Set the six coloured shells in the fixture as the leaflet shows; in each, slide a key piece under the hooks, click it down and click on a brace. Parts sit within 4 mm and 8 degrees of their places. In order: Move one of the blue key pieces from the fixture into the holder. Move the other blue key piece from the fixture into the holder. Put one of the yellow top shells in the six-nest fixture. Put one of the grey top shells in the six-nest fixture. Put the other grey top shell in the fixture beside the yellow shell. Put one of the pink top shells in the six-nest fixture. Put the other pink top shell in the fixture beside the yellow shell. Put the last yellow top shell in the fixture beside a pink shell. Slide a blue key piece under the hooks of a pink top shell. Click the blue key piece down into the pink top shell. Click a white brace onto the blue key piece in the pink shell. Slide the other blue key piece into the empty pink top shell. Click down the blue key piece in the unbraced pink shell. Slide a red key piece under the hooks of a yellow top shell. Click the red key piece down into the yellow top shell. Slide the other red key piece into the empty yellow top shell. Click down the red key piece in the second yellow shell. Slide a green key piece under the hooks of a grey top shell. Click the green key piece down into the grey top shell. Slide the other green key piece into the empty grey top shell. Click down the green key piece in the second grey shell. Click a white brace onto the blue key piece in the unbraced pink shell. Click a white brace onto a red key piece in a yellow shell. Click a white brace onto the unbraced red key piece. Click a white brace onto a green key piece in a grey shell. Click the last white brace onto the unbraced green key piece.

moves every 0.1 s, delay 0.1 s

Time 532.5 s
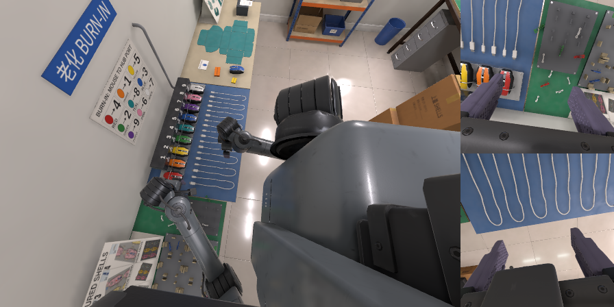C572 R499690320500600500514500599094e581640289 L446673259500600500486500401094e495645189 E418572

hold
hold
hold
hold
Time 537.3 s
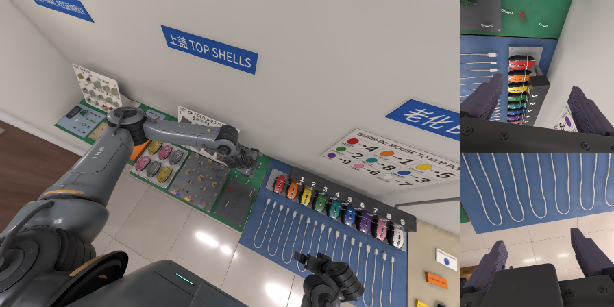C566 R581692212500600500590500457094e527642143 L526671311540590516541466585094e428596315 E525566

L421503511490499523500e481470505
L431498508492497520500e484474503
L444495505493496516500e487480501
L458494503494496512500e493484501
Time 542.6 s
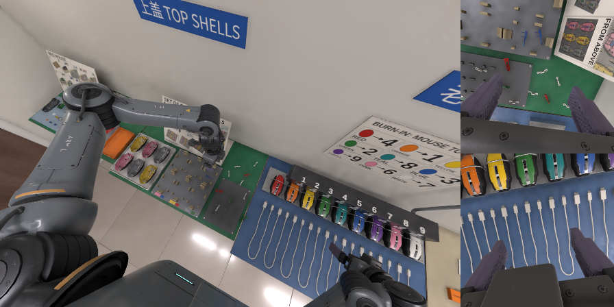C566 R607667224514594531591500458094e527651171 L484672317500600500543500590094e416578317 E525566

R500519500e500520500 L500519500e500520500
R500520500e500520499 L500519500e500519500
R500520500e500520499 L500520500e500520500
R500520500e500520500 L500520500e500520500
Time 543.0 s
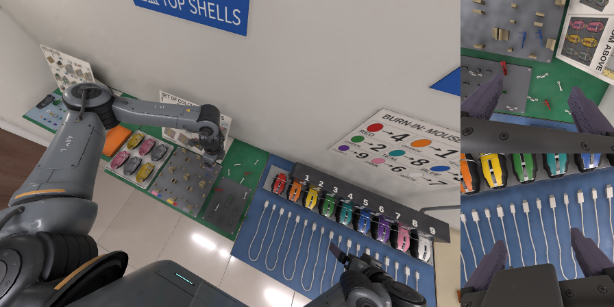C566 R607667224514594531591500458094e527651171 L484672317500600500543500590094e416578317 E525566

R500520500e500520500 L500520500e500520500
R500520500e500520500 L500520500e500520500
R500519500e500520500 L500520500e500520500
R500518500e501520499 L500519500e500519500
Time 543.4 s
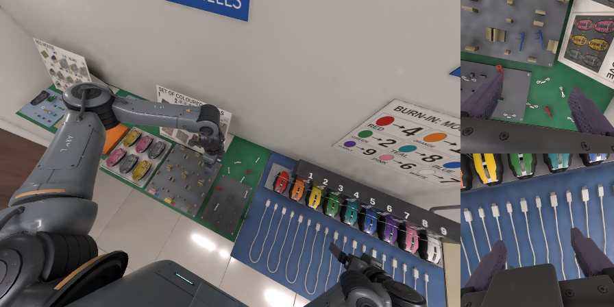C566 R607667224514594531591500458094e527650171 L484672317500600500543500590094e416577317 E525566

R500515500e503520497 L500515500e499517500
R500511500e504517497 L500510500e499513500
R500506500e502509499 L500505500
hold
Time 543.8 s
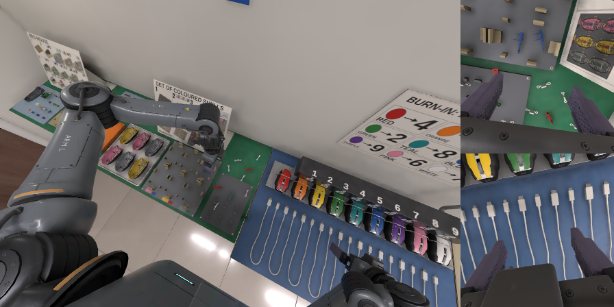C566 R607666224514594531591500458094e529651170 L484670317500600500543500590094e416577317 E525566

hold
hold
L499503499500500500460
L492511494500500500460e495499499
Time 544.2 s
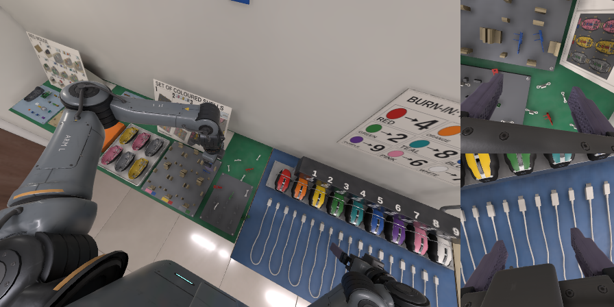C566 R607666224514594531591500458094e529651170 L484670317500600500543500590094e415577317 E525566

L483521489500500500460e490499498
L478531486
L477536485
L482531487500500500460
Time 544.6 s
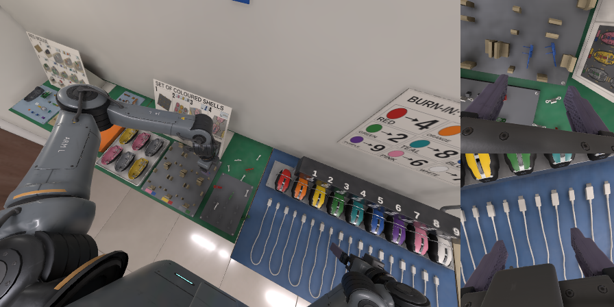C566 R607666224514594531591500458094e529651170 L477680312500600500544500590074e412579316 E525566

L488522492500500500460
L494512497500500500471
hold
hold
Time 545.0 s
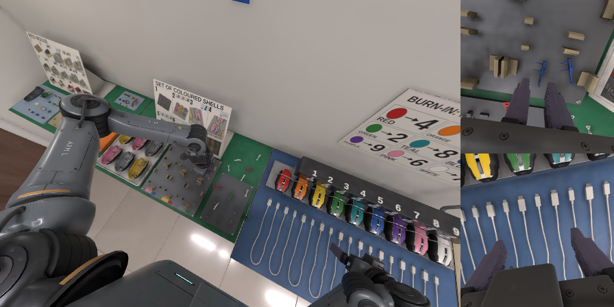C566 R607666224514594531591500458094e529651170 L472689309500600500543500590024e408584314 E525566

hold
L501500500500500500486
hold
L500500500
hold
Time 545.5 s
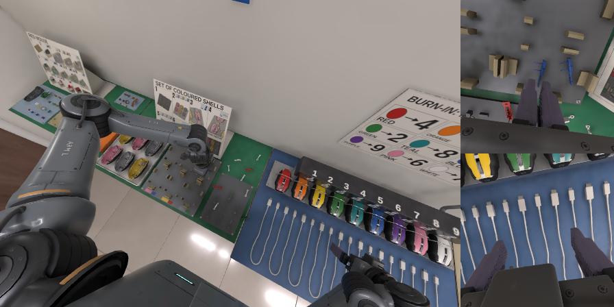C566 R607666224514594531591500458094e529651170 L472689309500600500543500590009e408584314 E525566

L502501500
L506501500500501499500
L507506499
L504515499
L501519500
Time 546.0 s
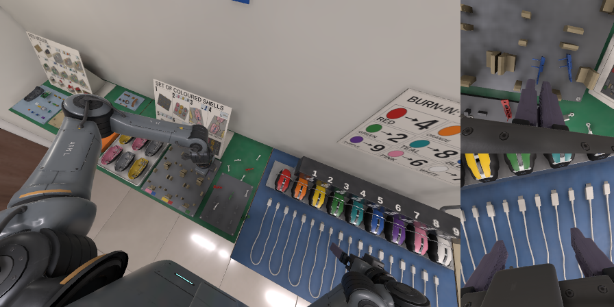C566 R607666224514594531591500458094e529651170 L474690309500600500544500590009e409585314 E525566

L500515500
L500509500
hold
hold
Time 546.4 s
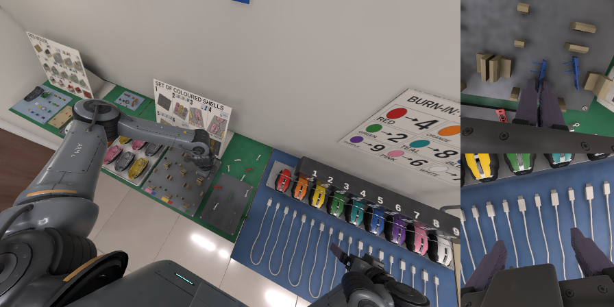C566 R607666224514594531591500458094e529651170 L474696309500600500544500590009e411589314 E525566

hold
L500500500500500500491
hold
hold
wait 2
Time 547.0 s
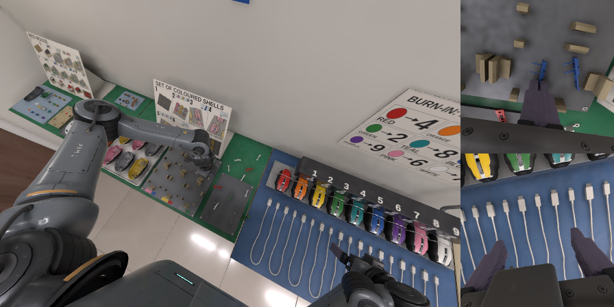C566 R607666224514594531591500458094e529651170 L474696309500600500544500590002e411589314 E525566

hold
L500495500
L500487500e499490502
L499479501
L499474501
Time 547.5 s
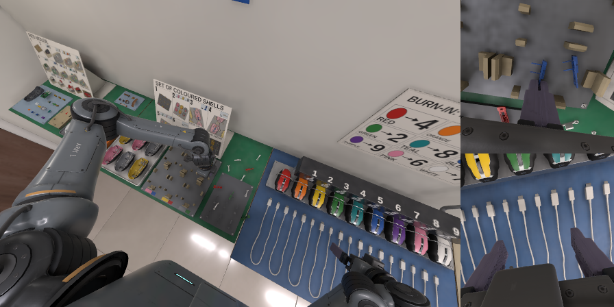C566 R607666224514594531591500458094e529651171 L474694308501600500544500590002e411587314 E525566

L502478498500506500500
L507488495500518500500
L511495493500529501500
L514498491500537501500
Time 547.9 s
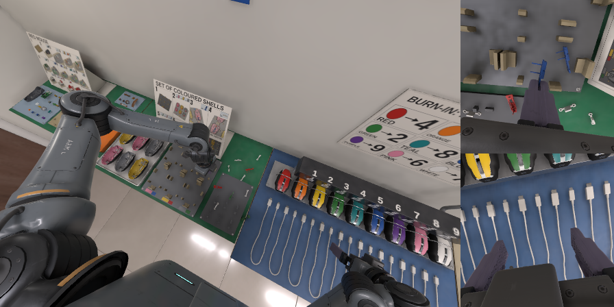C566 R607666224514594531591500458094e529651171 L475685308501600500555500583002e410582315 E525566

L515498491500541500500e519492506
L514499490500542500500
L514500490500542500500
L515501490499542500500
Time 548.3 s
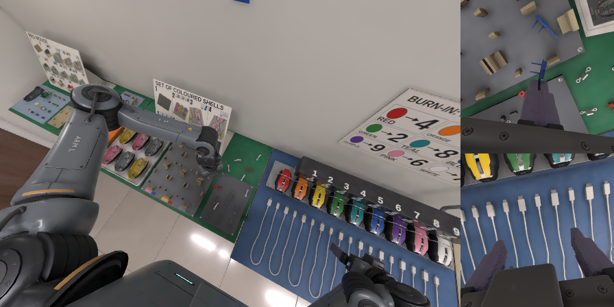C566 R607665224514594531591500458094e529651170 L482684303500600500596500529002e421579318 E525566

L514501491499540500500
L512502492500537500500
L510502493500530500500e515495502
L508502495500521499500e512495501
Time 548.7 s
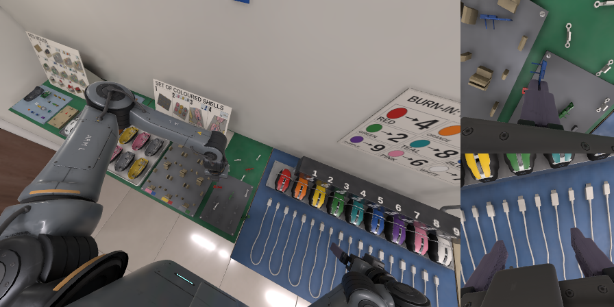C566 R607665224514594531591500458094e529651170 L488685299499600500596500471002e429578319 E525566

L504510497500512500500e508503500
L501525499500505500500
L500531499
L500524499
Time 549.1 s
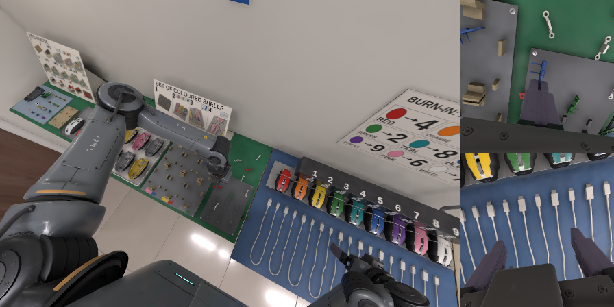C566 R607666224514594531591500458094e529651170 L490692298499600500590500456002e432583318 E525566

L500513500
L500505501
hold
hold
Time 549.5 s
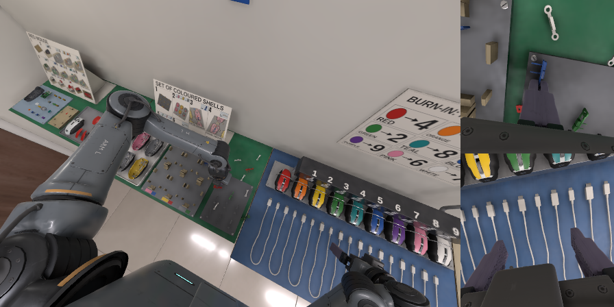C566 R607666224514594531591500458094e529651170 L490697298500600500590500456002e432586317 E525566

L500500500500500500511
hold
hold
hold
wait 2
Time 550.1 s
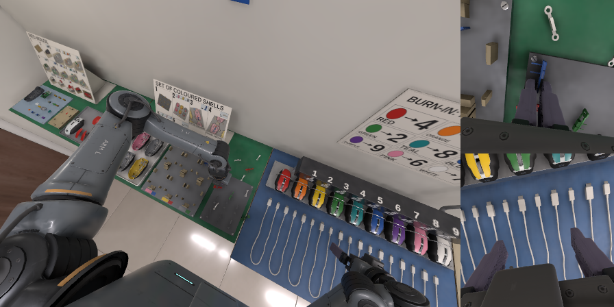C566 R607666224514594531591500458094e529651171 L490698298500600500590500456013e432586317 E525566

hold
L500497500
L500495500
L503497499
L506499497
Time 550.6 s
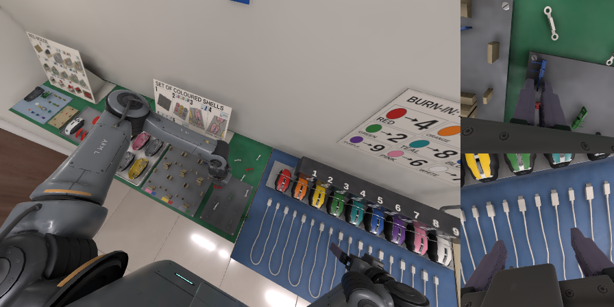C566 R607666224514594531591500458094e529651170 L490696298500600500590500456013e432585318 E525566

L507500496
L507500497
L507500497
L506498497
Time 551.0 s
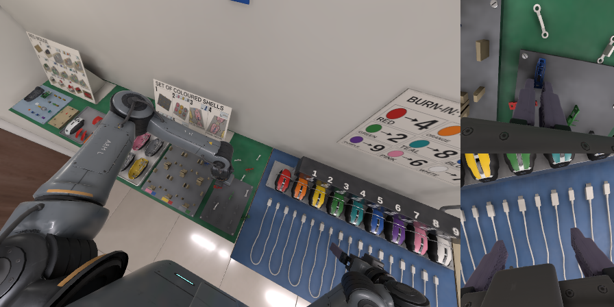C566 R607666224514594531591500458094e529651170 L493696297500600500590500456013e435586317 E525566

L504486498
L501475499
L499482501
hold
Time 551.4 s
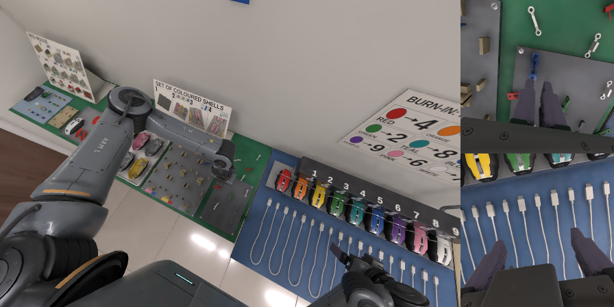C566 R607666224514594531591500458094e529651170 L494689296500600500590500456013e435582318 E525566

L500500499
hold
L499499502500502500511
L492496509500511500500e493489502
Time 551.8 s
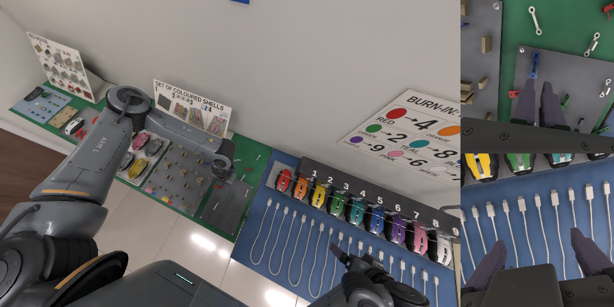C566 R607666224514594531591500458094e529651171 L494689296500600500589500455013e435582318 E525566

L483493517500522500500
L475493524500531500500
L470495528500537500500
L468498529500540500500
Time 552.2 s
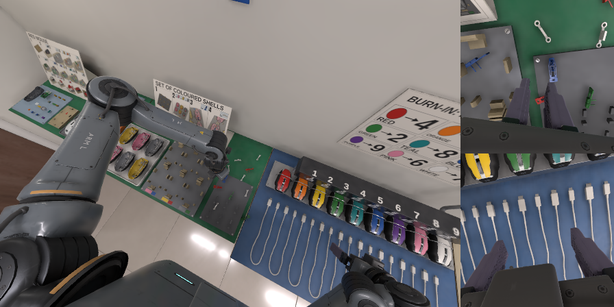C566 R607666224514594531591500458094e529651170 L486686304500600500567500426024e429576319 E525566

L470501529500539500500e468495496
L472503527500537500500e472500495
L475505523500533500500e473505494
L482505518500524500500
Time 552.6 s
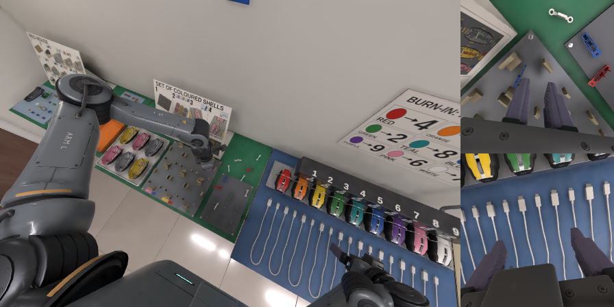C566 R607666224514594531591500458094e528651171 L473687317500600500516500401024e415573317 E525566

L487504512500516500500
L495502506
L498501502500502500500
hold
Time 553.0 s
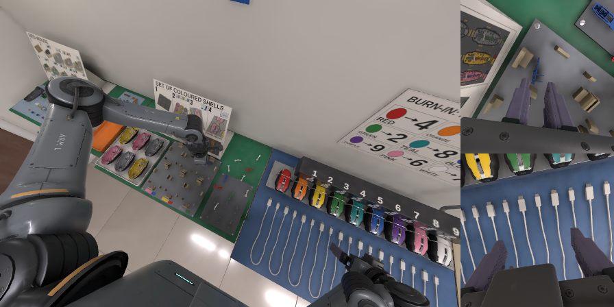C566 R607666224514594531591500458094e529651170 L468688321500600500496500400024e410574316 E525566

hold
L500500500500500500487
hold
hold
hold
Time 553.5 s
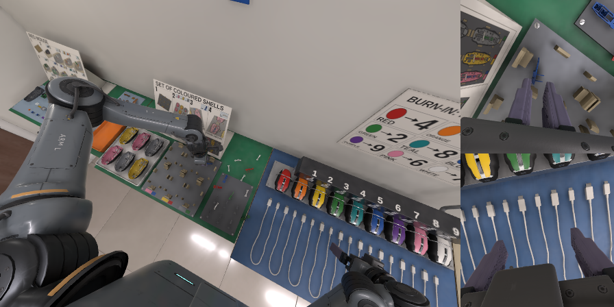C566 R607666224514594531591500458094e529651170 L468688321500600500496500400013e410574316 E525566

L503500500
L517501501
L528504502500501500500
L522510501
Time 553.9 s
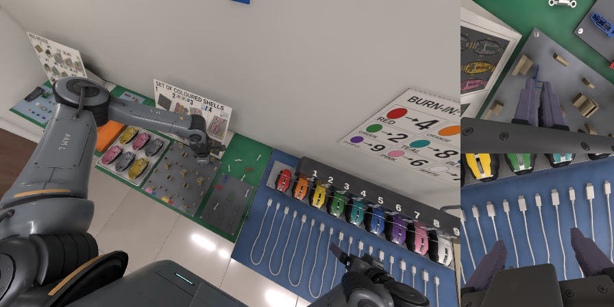C566 R607666224514594531591500458094e529651170 L473689321500600500495500400011e413574317 E525566

L508514501
L499514500
L499511500
L500506500
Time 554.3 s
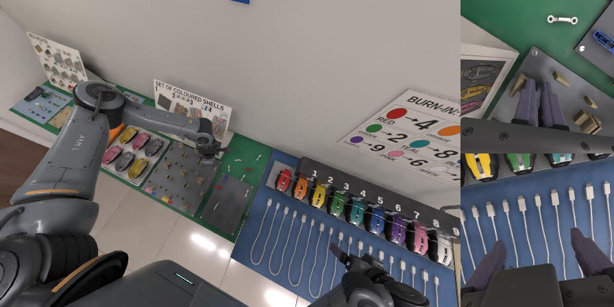C566 R607666224514594531591500458094e529651170 L477695322500600500495500400011e420579318 E525566

hold
L500501500
hold
L500501500500500500490
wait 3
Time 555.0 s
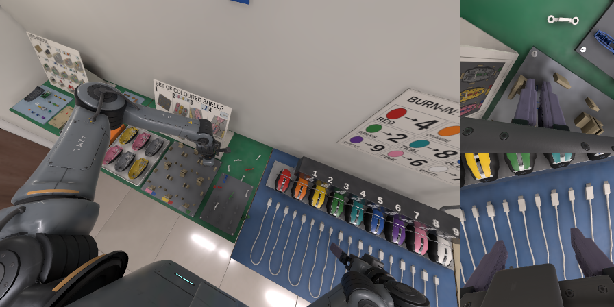C566 R607666224514594531591500458094e529651170 L477695322500600500495500400008e419579318 E525566

hold
hold
L500500499
L500493499
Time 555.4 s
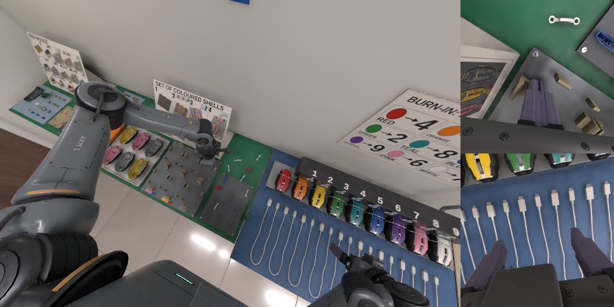C566 R607666224514594531591500458094e529651170 L477695322500600500495500400002e419579318 E525566

L500485499
L500478500
L500476500500498500500
L504483496500487500500
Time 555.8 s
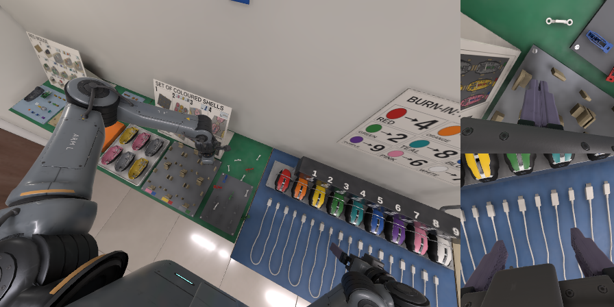C566 R607666224514594531591500458094e529651170 L477688322500600500495500400001e417576318 E525566

L509492492500475500500
L512497489500464500500e508505501
L514497487500457500500
L515497486500455500500
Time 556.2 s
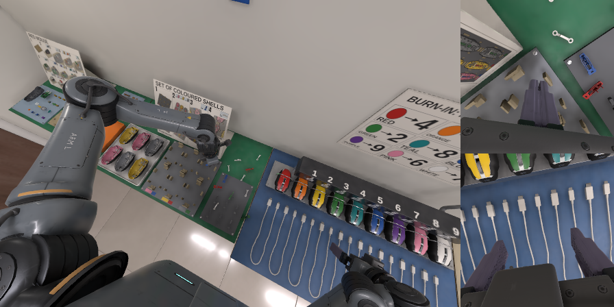C566 R607666224514594531591500458094e529651170 L482684317500600500546500411001e419576318 E525566

L515497486500455500500
L515498486500454500500
L515499486500454500500e512510500
L515500486499454500500e513509500
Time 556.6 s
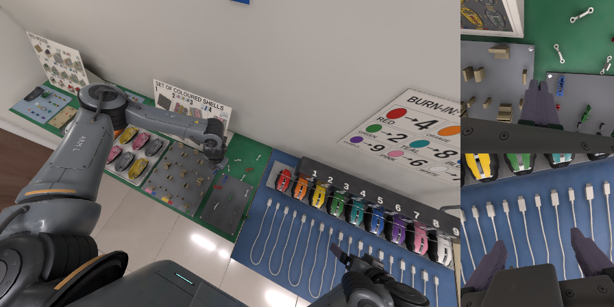C566 R607666224514594531591500458094e529651170 L487683312500600500588500453001e422580318 E525566

L515500486500454500500e513509500
L514501486500454500500
L515502486500455500500
L515503486500454500500e517507499
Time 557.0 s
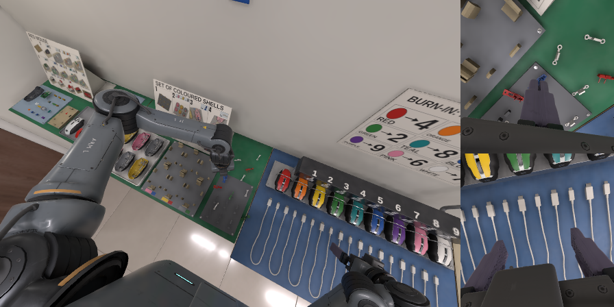C566 R607666224514594531591500458094e529651170 L494683305500600500598500521001e427584318 E525566

L515503486500454500500e519502500
R500500500 L514503488500458500500e516505499
L511504489500463500500e515499500
L509503491500472500500e513497500
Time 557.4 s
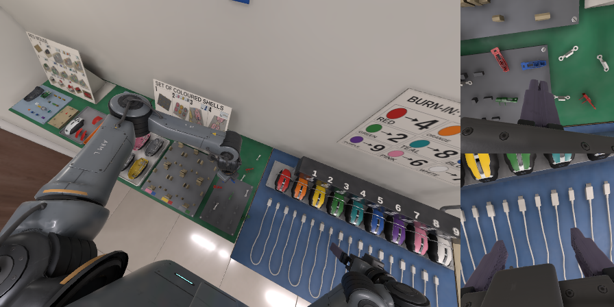C566 R607666224514594531591500458094e529651170 L501685299500600500559500581001e436586317 E525566

L506504495499482500500e508503499
L502515498499491500500e504511497
L500526499e504515496
L500525499
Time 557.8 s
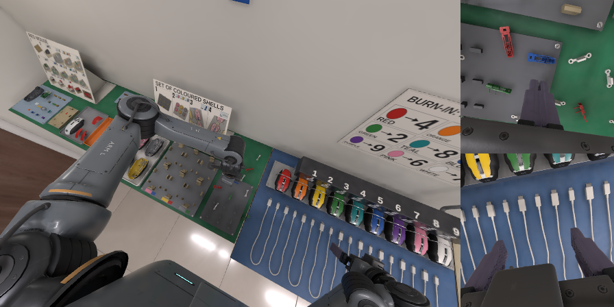C566 R607666224514594531591500458094e529651170 L502691297500600499544501590001e439590316 E525566

L500517500
L500508501
hold
hold
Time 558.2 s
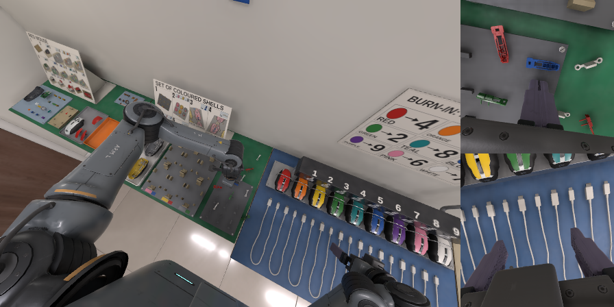C566 R607666224514594531591500458094e529651170 L502696297500600500544500590001e440593315 E525566

hold
L500500500500500500511
hold
hold
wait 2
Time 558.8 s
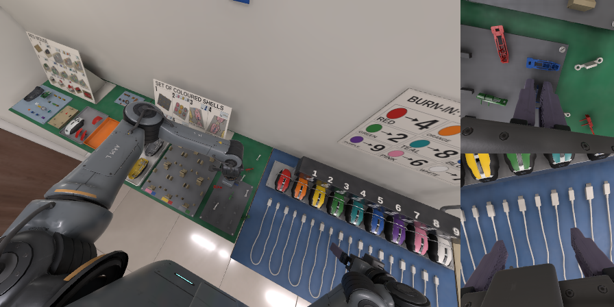C566 R607666224514594531591500458094e529651170 L502696297500600500544500590012e439593315 E525566

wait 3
L499500499
L498500496
L497500493
L496500493
L496500494
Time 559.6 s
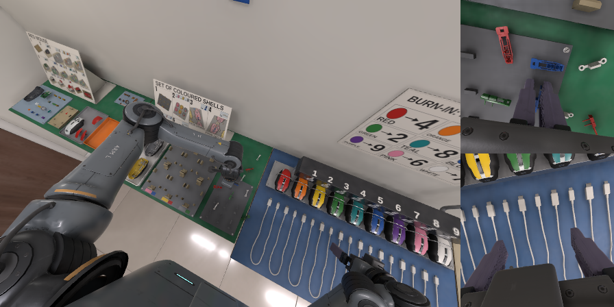C566 R607666224514594531591500458094e529651170 L502696296500600500544500590012e439593315 E525566

L497500493
L498493494
L499479498
L500477501
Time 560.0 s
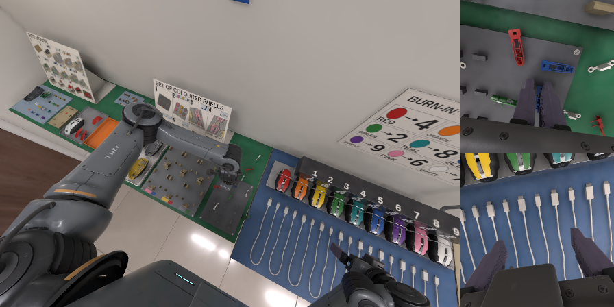C566 R607665224514594531591500458094e529651170 L500693293500600500544500590012e437591316 E525566

L500488501
hold
hold
hold
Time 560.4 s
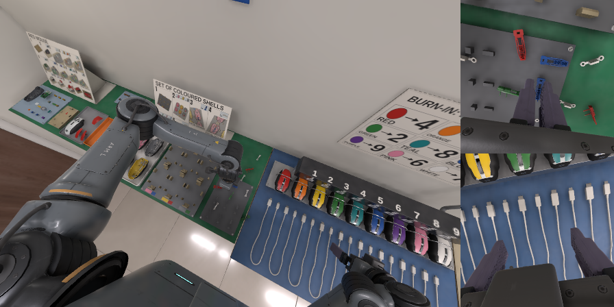C566 R607666224514594531591500458094e529651170 L500688293500600500544500590012e437590316 E525566

L483498503501506500540
L464495506501513500540e466488503
L449494509500518500540e452484501
L442493512499522500540e442483496
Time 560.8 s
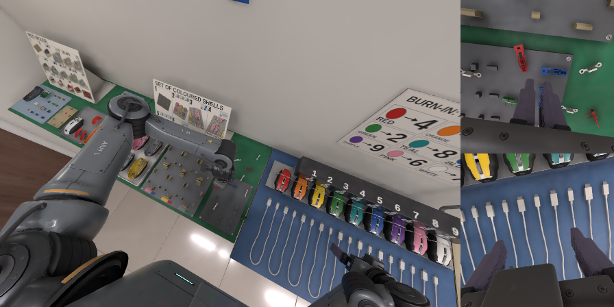C566 R607665224514594531591500458094e529651170 L492688294500600501552499585012e430587317 E525566

L439494512499523500540e438483490
L439496511500523500538
L439497511500523500500
L438497511500523500500
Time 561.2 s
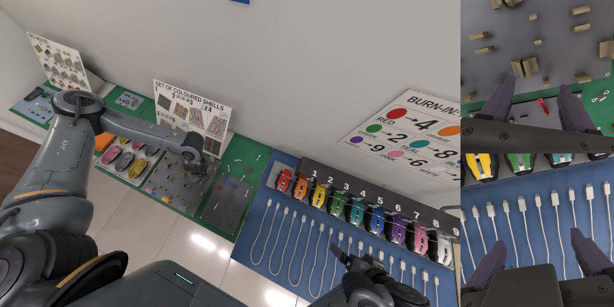C566 R607666224514594531591501458094e529651171 L463685300500600500581500559075e396579310 E525566

L439498512500524500500
L439499512500524500500
L439500512500523500500
L439501511500523501500
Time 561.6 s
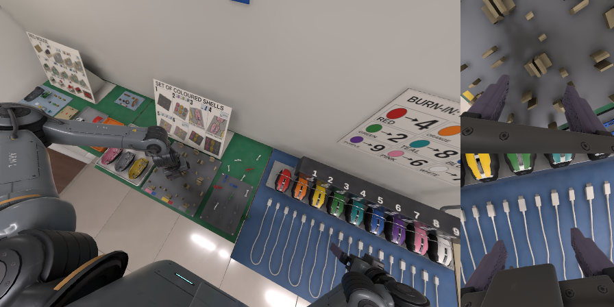C566 R607666224514594531591501458094e529651171 L435684306500600500596500527077e371575293 E525566

L439502511501524501500
L440502512501524500500
L439503512500523500500
L440504511500523500500
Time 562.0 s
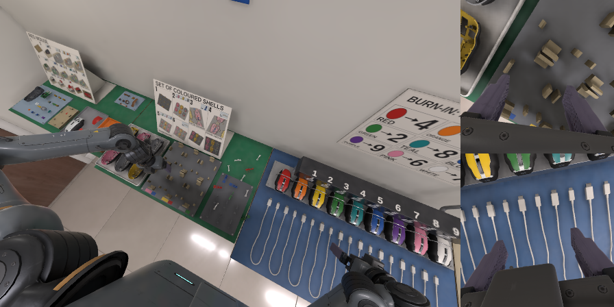C566 R607666224514594531591501458094e529651171 L412685310500600500600500496077e360573278 E525566

L445504510500521500500e488498473
L451503509500519500500e491500479
L464503508500515500500e495501487
L476502505500509501500e498500494
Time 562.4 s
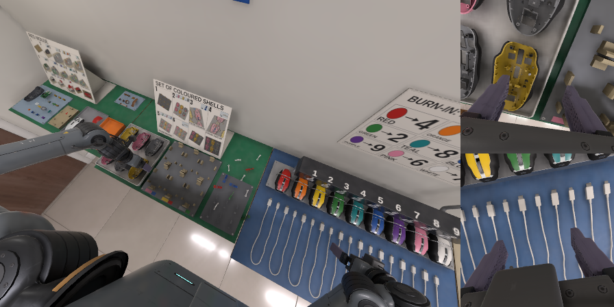C566 R607666224514594531591500458094e529651170 L387686315500600500593500464077e354572266 E525566

L488501503501504501500
hold
L500501500500500500500
L501500500
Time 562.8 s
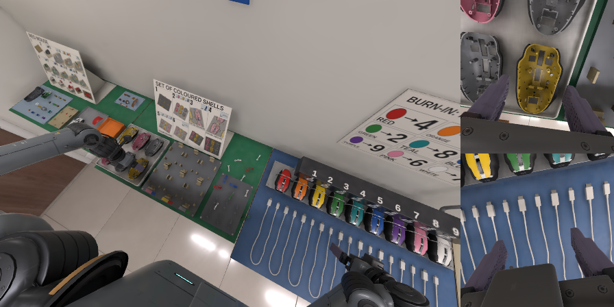C566 R607666224514594531591500458094e528651170 L380687316500600500590500456077e353572265 E525566

L500501499
L497508494500499500500
L495516489
L497517492500499500500
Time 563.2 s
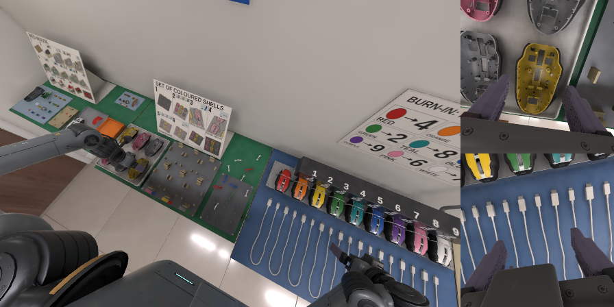C566 R607666224514594531591500458094e529651170 L380689315500600500590500457077e353572265 E525566

L499514497
L500508500
hold
L500500500
